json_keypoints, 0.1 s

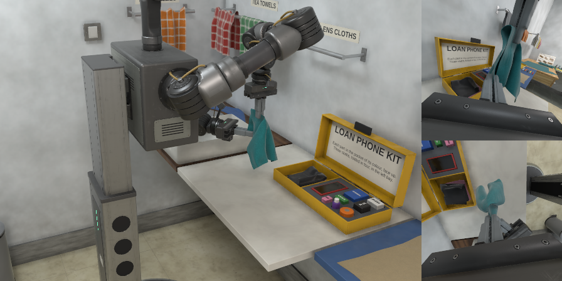R 423 -59 1086, 1 0 -100, -100 -7 -1, 2. L 419 -12 996, 64 -77 -1, -77 -64 0, 2. Base. Camera -403 -1389 1648, 39 83 -39, 90 -43 1
{"right": {"points": [421.6, -59.3, 1206.2, 433.5, -58.7, 1086.3, 411.5, -60.3, 1086.1]}, "left": {"points": [341.7, 80.6, 997.6, 410.1, -18.6, 996.1, 427.0, -4.6, 996.1]}, "base": [0.0, 0.0, 0.000]}

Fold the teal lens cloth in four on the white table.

{"right": {"points": [423.3, -69.3, 1202.1, 436.6, -66.8, 1082.2, 411.9, -71.9, 1082.0]}, "left": {"points": [345.8, 77.7, 1002.5, 407.4, -25.9, 996.4, 427.8, -10.7, 996.5]}}
